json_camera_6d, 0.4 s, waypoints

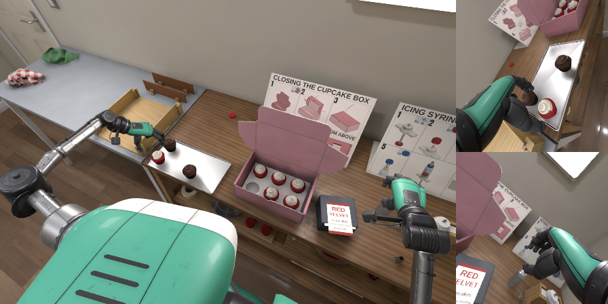R 460 120 720, 20 21 96, 26 -95 16, 34, tips 15 23 125, 21 71 125, 4 71 125, -12 72 122, -28 74 110. L -325 -26 1055, 8 61 79, -93 34 -16, 76, tips 15 -2 124, 23 -92 126, 7 -92 125, -10 -40 66, -21 -39 59. Base. Camera 913, -7 -61 -79
{"right": {"position": [0.460, 0.120, 0.720], "rotation": [-0.943, -0.221, 0.247, 0.264, -0.952, 0.157], "gripper": 0.034, "thumb": [0.015, 0.023, 0.125], "index": [0.021, 0.071, 0.125], "middle": [0.004, 0.071, 0.125], "ring": [-0.012, 0.072, 0.122], "little": [-0.028, 0.074, 0.110]}, "left": {"position": [-0.325, -0.026, 1.055], "rotation": [0.361, 0.721, -0.592, -0.929, 0.335, -0.159], "gripper": 0.076, "thumb": [0.015, -0.002, 0.124], "index": [0.023, -0.092, 0.126], "middle": [0.007, -0.092, 0.125], "ring": [-0.010, -0.040, 0.066], "little": [-0.021, -0.039, 0.059]}, "base": [0.000, 0.000, 0.000]}

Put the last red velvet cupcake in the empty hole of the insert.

{"right": {"position": [0.461, 0.120, 0.720], "rotation": [-0.943, -0.221, 0.247, 0.264, -0.952, 0.158], "gripper": 0.034, "thumb": [0.015, 0.022, 0.125], "index": [0.021, 0.071, 0.125], "middle": [0.004, 0.071, 0.125], "ring": [-0.012, 0.072, 0.122], "little": [-0.027, 0.074, 0.110]}, "left": {"position": [-0.322, 0.004, 1.089], "rotation": [0.363, 0.722, -0.589, -0.929, 0.334, -0.162], "gripper": 0.076, "thumb": [0.015, -0.002, 0.124], "index": [0.023, -0.092, 0.126], "middle": [0.006, -0.093, 0.125], "ring": [-0.010, -0.040, 0.066], "little": [-0.021, -0.039, 0.059]}, "base": [0.000, 0.000, 0.000]}
